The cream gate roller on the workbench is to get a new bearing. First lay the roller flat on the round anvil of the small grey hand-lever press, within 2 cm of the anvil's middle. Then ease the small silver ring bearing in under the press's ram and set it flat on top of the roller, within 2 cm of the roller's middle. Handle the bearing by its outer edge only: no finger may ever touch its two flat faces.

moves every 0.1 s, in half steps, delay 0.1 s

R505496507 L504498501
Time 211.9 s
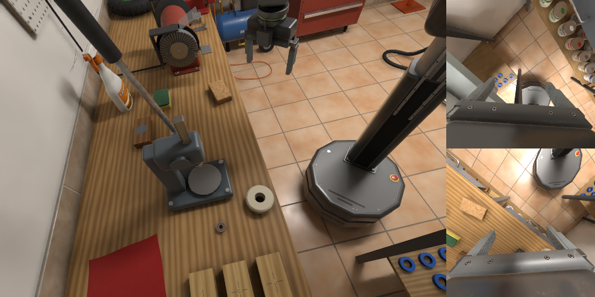C557 R521603381500600500584500445110e530527451 L624638226500600500417500555110e669603280

R503500503499496502500
R502506491499490504500
R501512480499484507500 L502498501
R501524462497472513500
R500532443493460518500
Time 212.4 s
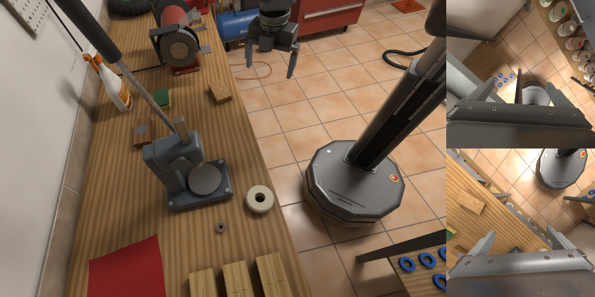C557 R521606377496600499588503453110e528548452 L624638226500600500417500555110e669603280

R500534430488450524500
R499532429486444530500
R501532433488442534500
R498530439492442538500
R496528442498444543500
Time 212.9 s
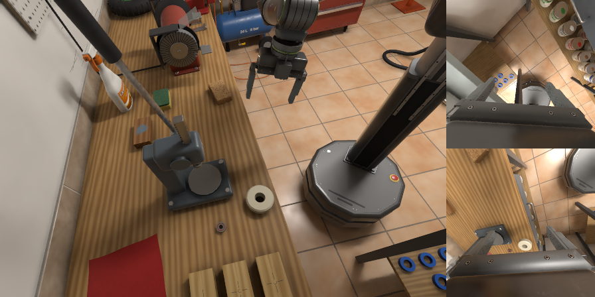C557 R520615358476595482597525500110e532589437 L624638225500600500416500555110e670603280

R495526444504446545500
R495526444514450546500
R495526447523454545500
R497526451532458540500
R498528455540462533500
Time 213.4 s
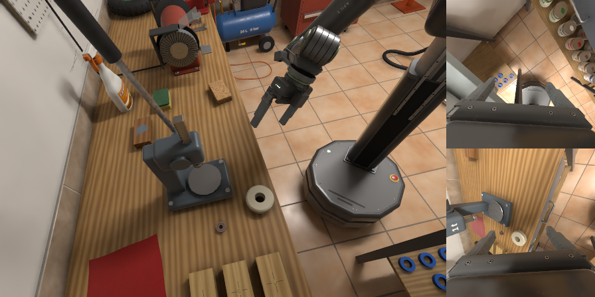C557 R518623343451583474569555548110e553619417 L624638225500600500417500555110e669603280

R500528453546464525500
R500530453549464519500
R498528449543462523500
R496528448536458529500
R498528446531458531500
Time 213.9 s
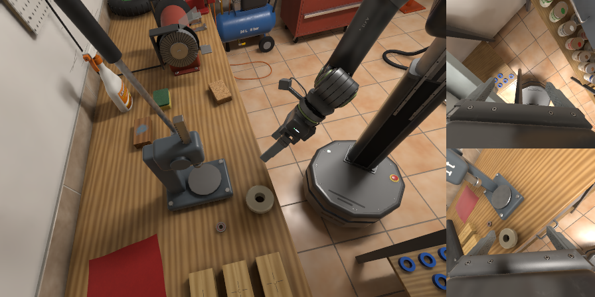C557 R517631329439578488532539586110e576629392 L624638225500600500417500555110e669603280

R497530443533458532500
R497532438534460531500
R497534435534464531500
R496530442528470526500
R497524453522478521500
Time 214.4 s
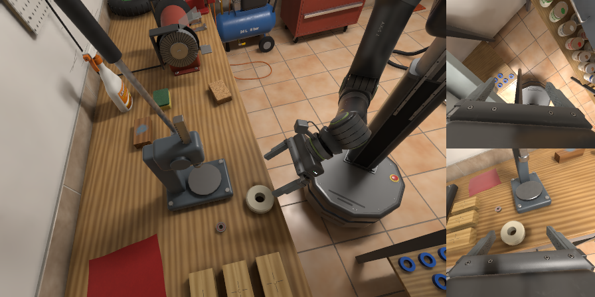C557 R517640312424563485490511599110e592631381 L624638225500600500416500555110e669603280

R498518467514486514500
R501512480509490508500
R501504493
R500500500
hold
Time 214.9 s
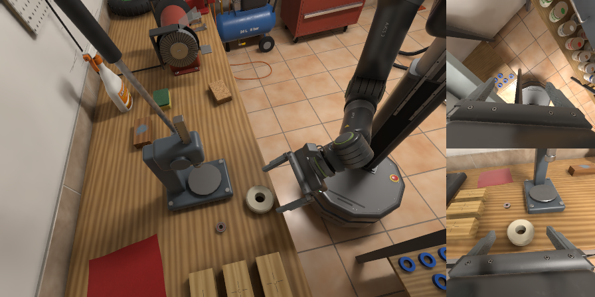C557 R516644305420557484480500598110e595629376 L624638225500600500417500555110e669603280

hold
hold
hold
R500498503
R501496506
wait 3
R493512499
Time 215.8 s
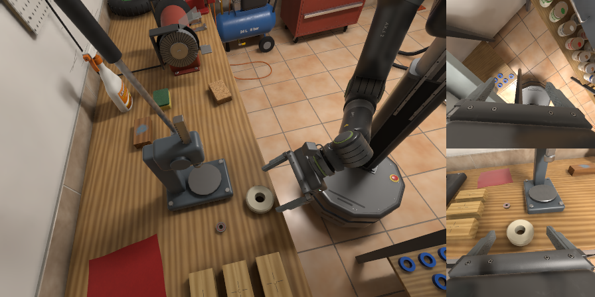C557 R516644305420558484480500598110e595630377 L624638225500600500417500555110e669603280

R481526498
R471540494
R467546493
R473540496
R483526499499500502480
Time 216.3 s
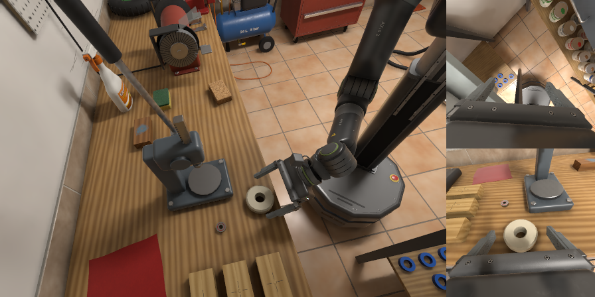C557 R510653303420557484480500598110e589629377 L624638225500600500417500555110e669603280

R491514498
R496506499500500500500
hold
R500500503
R500500503500500500460
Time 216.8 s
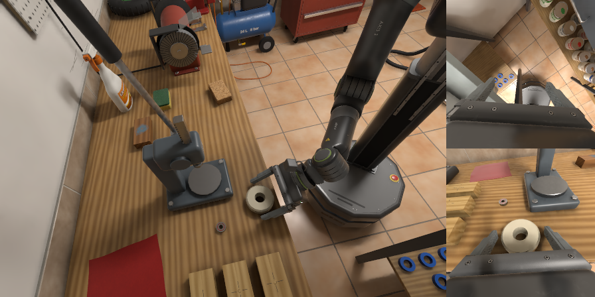C557 R507657303420557484480500598093e587628377 L624638225500600500417500555110e669603280

R500498503500500500460
R502498501500500500460
R502498501500500500490
R502498501500500500490
R500498503500500500490
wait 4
R502484501
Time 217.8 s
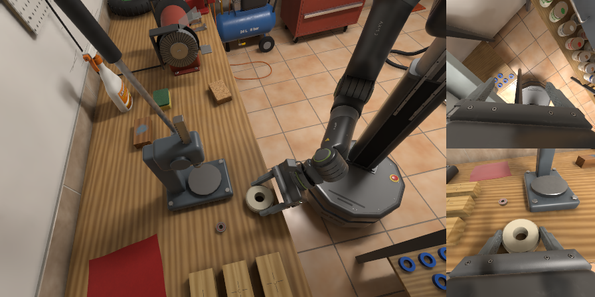C557 R507657303420557484480500598079e587628377 L624638225500600500417500555110e669603280

R500468503
R491454505
R478448511
R460454517
R443466523
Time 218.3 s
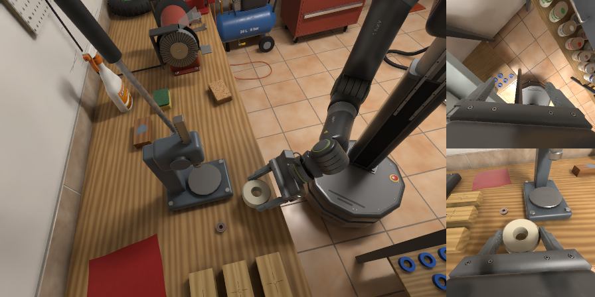C557 R504647304420557484480500598079e584628377 L624638225500600500417500555110e669603280

R427480528
R418490533
R414496535
R417496538
R428496537
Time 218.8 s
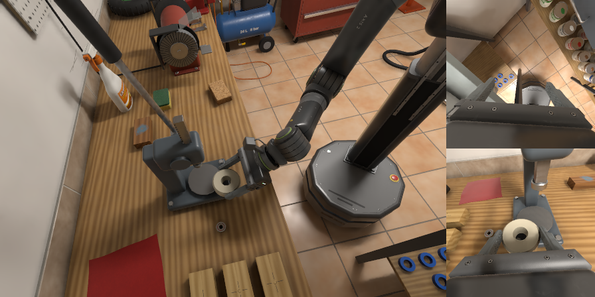C557 R482644312420557484480500598079e566623383 L624638225500600500417500555110e669603280

R442496533
R460496524
R476496517
R491496508
R500496503
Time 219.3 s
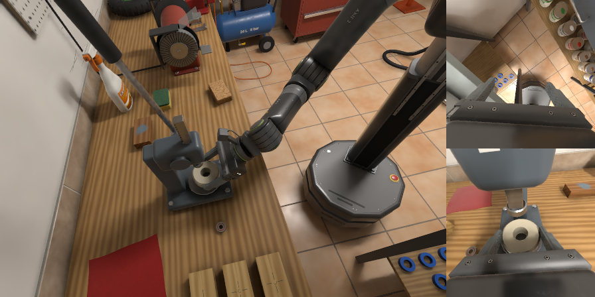C557 R469644319420557484480500598079e555619388 L624638225500600500417500555110e669603280

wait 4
R504496501
R506496499
hold
hold
hold
R497502500
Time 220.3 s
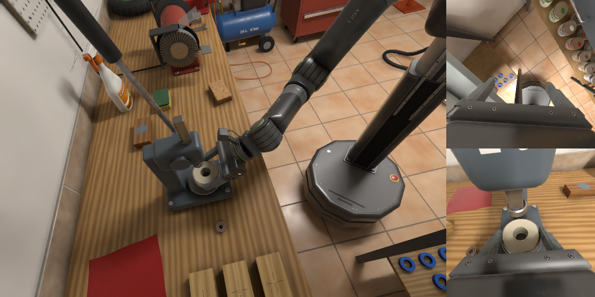C557 R469644319420557484480500598079e555619388 L624638225500600500417500555110e669603280

R490508500
R490508500
R496508502
R502504501
R503502503498500499531
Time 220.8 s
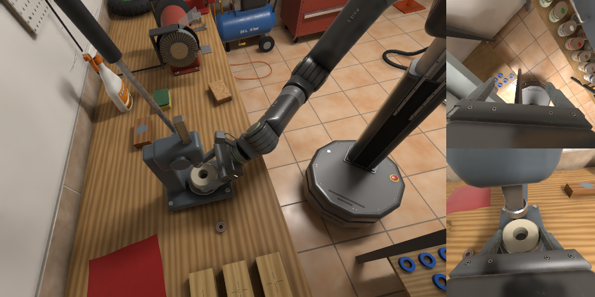C557 R467646318420557484480500598079e554618387 L624638225500600500417500555110e669603280

R503500503
hold
hold
hold
hold
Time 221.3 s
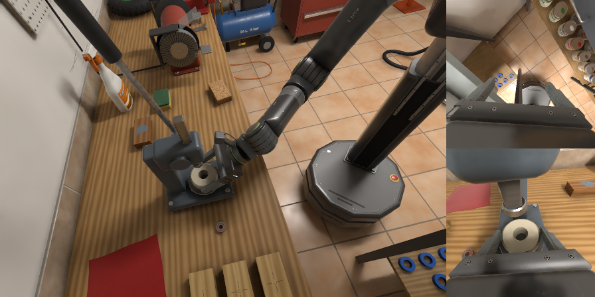C557 R467647318420558483480501598092e554618387 L624638225500600500417500555110e669603280

hold
hold
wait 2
R516490503
R532482505
R551472504
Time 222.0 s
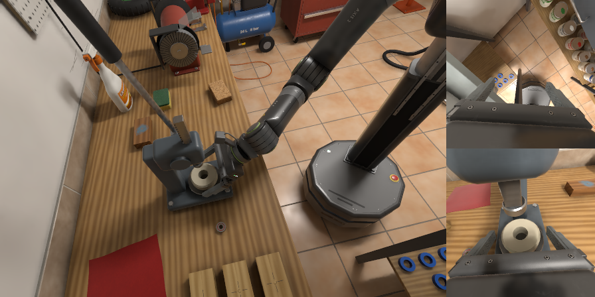C557 R468646318420558483480501598110e555619388 L624638225500600500417500555110e669603280

R564466498
R560474484502496501500
R551486467502492501484
R537500445500490500500
R526510428500488500460
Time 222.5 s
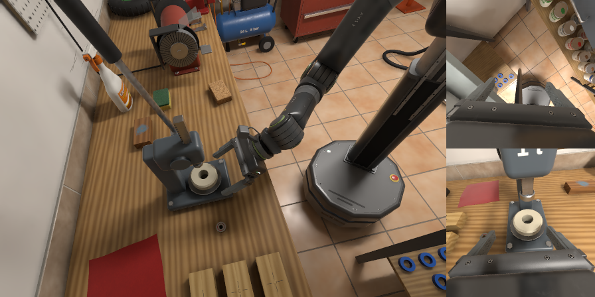C557 R483640315420557481477500597110e563623387 L624638225500600500416500555110e669603280

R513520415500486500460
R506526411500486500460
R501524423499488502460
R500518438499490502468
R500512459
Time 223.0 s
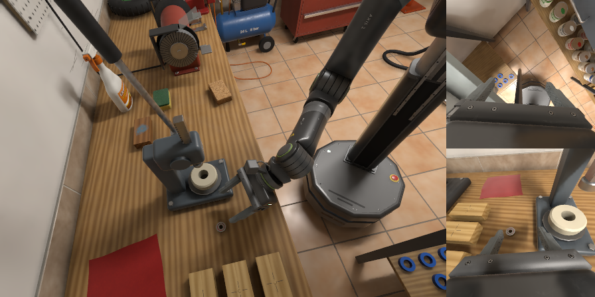C557 R486646293423557472466500594067e566619372 L624638225500600500417500555110e669603280

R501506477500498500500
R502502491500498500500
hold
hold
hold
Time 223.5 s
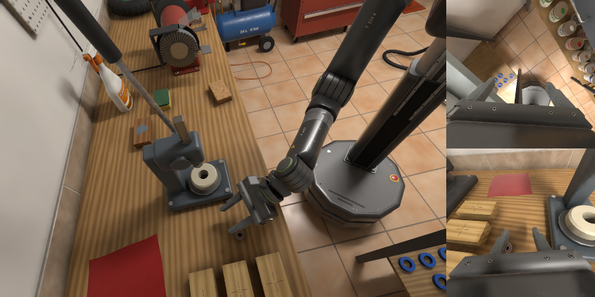C557 R486648286424557470463500593050e565616366 L624638225500600500417500555110e669603280

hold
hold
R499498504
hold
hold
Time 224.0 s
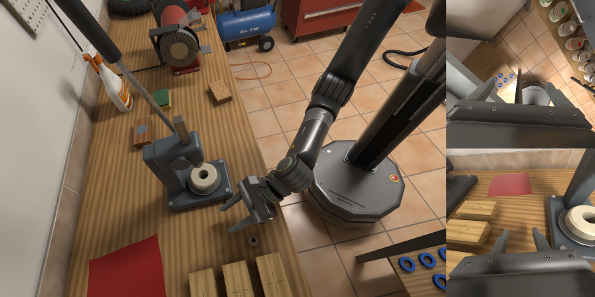C557 R485648286424557470463500593050e565616367 L624638225500600500417500555110e669603280

R502496501
hold
R504496501500500500497
R517498496
R535498490
R558498480500500500496
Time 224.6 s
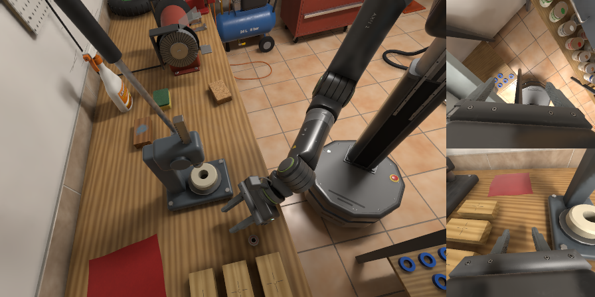C557 R487648285424557470463500593047e566616366 L624638225500600500417500555110e669603280

R575496471500500500495
R575496471
R563498477
R544498484
R528498492
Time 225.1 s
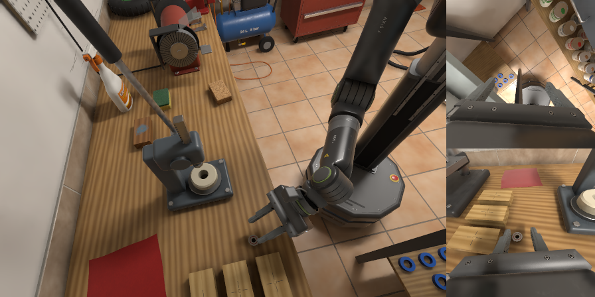C557 R505648278424557470463500593042e578619362 L624638225500600500417500555110e669603280

R513498497498500499500
hold
R500498503
hold
R500500503
R494510501
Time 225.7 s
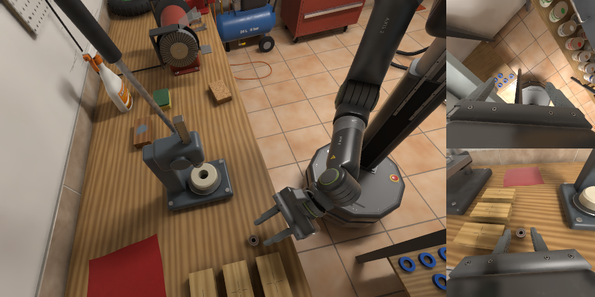C557 R507648277424558470463500593042e581619361 L624638225500600500417500555110e669603280

R487520497
R479528493
R477534494
R483528496
R491518498500500500496
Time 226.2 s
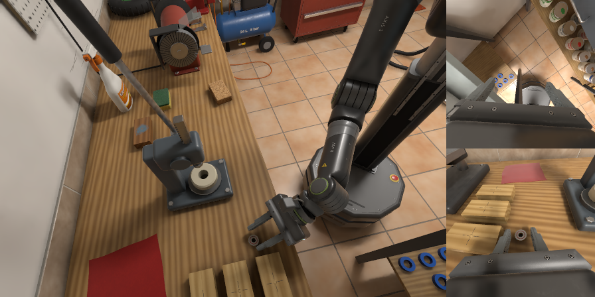C557 R503655275424558470463500593042e577617359 L624638225500600500417500555110e669603280

R496508499
R497504500
R499502502
hold
hold
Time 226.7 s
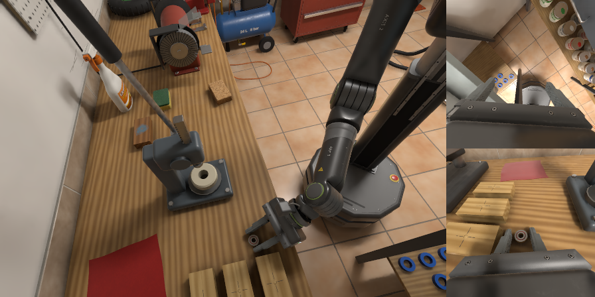C557 R501658275424557470463500593038e575615357 L624638225500600500417500555110e669603280

R500498503500500500462
hold
hold
hold
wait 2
R502482504
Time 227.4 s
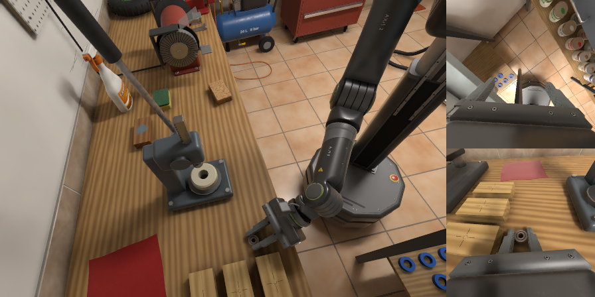C557 R501658275424557470463500593027e575615357 L624638225500600500417500555110e669603280

R501464506
R498442512
R493430521500502500500
R483434533499506502500
R473446548499508502500
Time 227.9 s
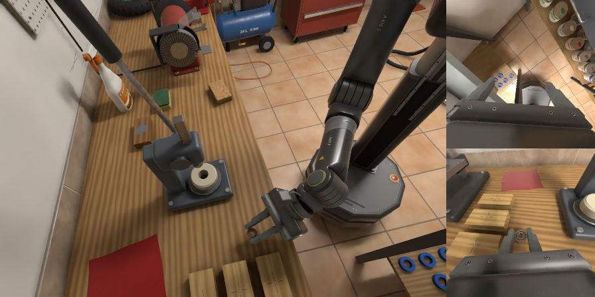C557 R500645277424557470464500593027e575617360 L624638225500600500417500555110e669603280

R464464566500508500500
R457478581500510500500
R452490587500512500500
R450496589502512501500
R447498589502512501500
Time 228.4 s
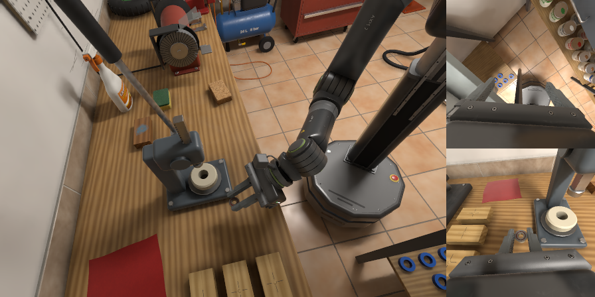C557 R489638297421557477473500596027e568620371 L624638225500600500417500555110e669603280

R447498586500512500500
R450498576500508500500
R455498564500504500500
R467498546
R481496529499502502500
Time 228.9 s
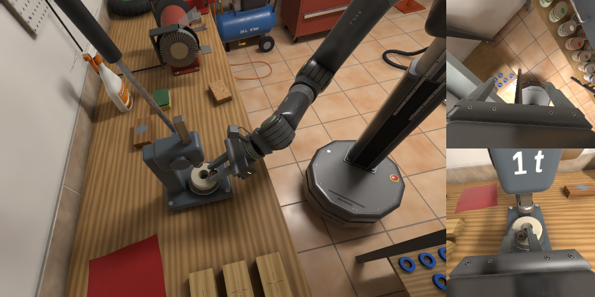C557 R475638317420557483480500598027e558620387 L624638225500600500417500555110e669603280

R494496513
hold
hold
R503498500
hold
hold
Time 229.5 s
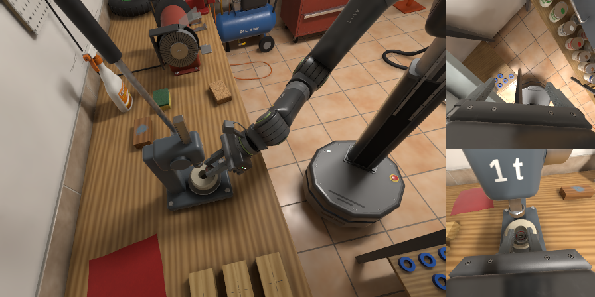C557 R473638320419557484481500598027e556620390 L624638225500600500417500555110e669603280

hold
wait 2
R497504497
R493508496501498498500
R491510498
R496508499
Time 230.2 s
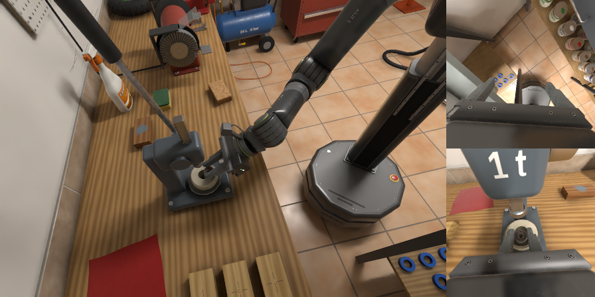C557 R472640319420558483480500598027e556619389 L624638225500600500417500555110e669603280

R500506500
R503502503500500500523
R503500503
hold
hold
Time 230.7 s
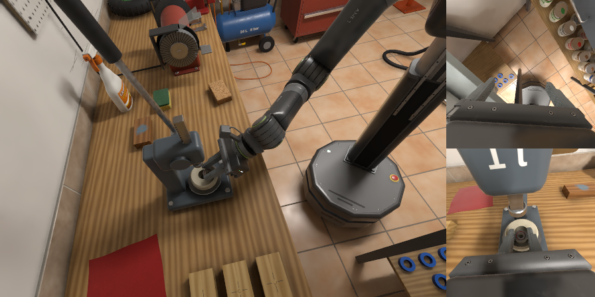C557 R471642319420558483480500598027e555619389 L624638225500600500417500555110e669603280

hold
hold
hold
hold
R515494504
R529488506500500500507
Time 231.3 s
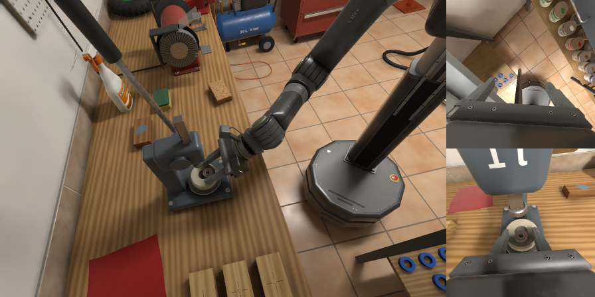C557 R471641319420558483480500598050e555619389 L624638225500600500417500555110e669603280

R548482511
R563474515499500502538
R574468517
R577464517500500500540
R574466514500500500529
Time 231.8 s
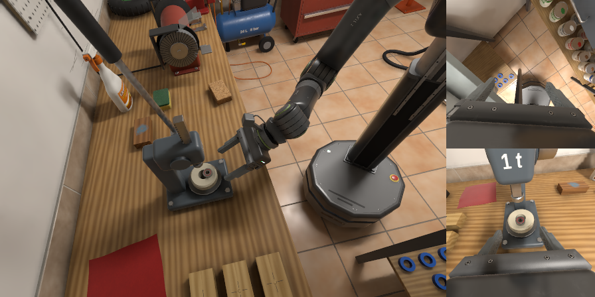C557 R487635322420557483479501598088e564625393 L624638225500600500417500555110e669603280

R567470513
R549476512
R532484508
R516492506
R506496502
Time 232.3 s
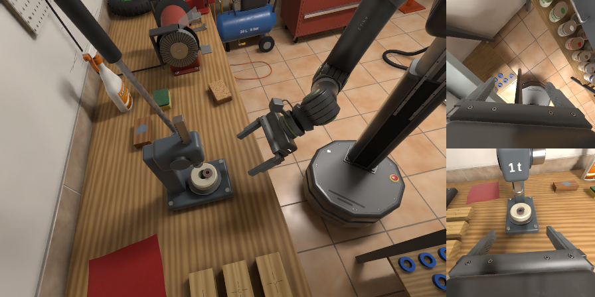C557 R500629325420558483479500598110e574629393 L624638225500600500417500555110e669603280

hold
hold
hold
hold
hold
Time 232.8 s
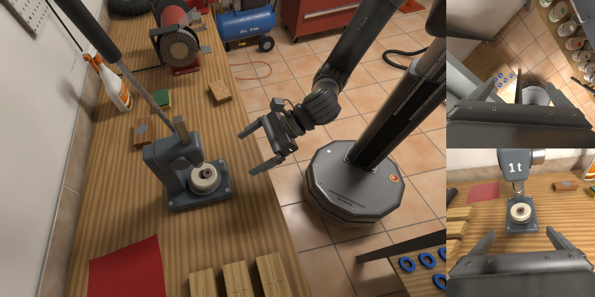C557 R501629325420557483479500598110e575629393 L624638225500600500417500555110e669603280

hold
hold
hold
hold
hold
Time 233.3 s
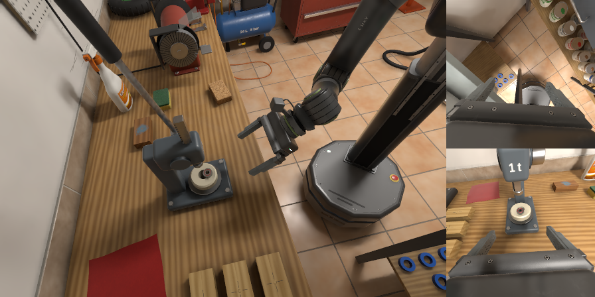C557 R501629325420557483479500598110e575629393 L624638225500600500417500555110e669603280

done
